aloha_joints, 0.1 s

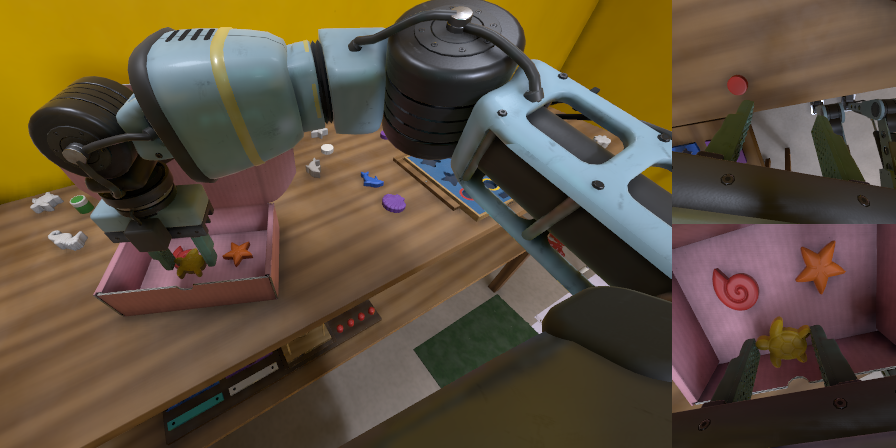R joints 137 -2 -102 75 -74 82 -89, 519 72 70, 0 0 -100, -30 -95 0, 50. L joints 149 68 -96 127 108 -98 41, 399 303 147, 1 0 -100, -32 -95 0, 57. Torso joints 307. Base. Head -24 48. Camera 217 -31 406, 61 -27 -74, -41 -91 0
[2.592, 1.187, -1.675, 2.212, 1.878, -1.708, 0.710, 0.52, 2.385, -0.027, -1.774, 1.301, -1.292, 1.437, -1.547, 0.45, 0.307, 0.000, 0.000, 0.000, -0.418, 0.837]

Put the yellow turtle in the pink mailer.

[2.594, 1.189, -1.674, 2.212, 1.880, -1.709, 0.709, 0.52, 2.337, -0.030, -1.817, 1.313, -1.332, 1.375, -1.535, 0.40, 0.306, 0.000, 0.000, 0.000, -0.417, 0.837]
